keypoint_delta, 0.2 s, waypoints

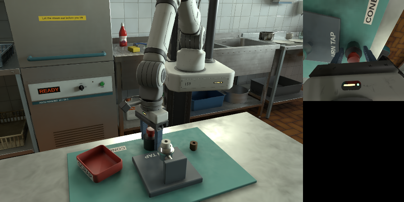R 1 407 606, 0 100 1, -59 -1 80, 62. Base. Camera 439, 0 40 91, 100 -1 0

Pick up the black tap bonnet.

R500503500500500500500501500
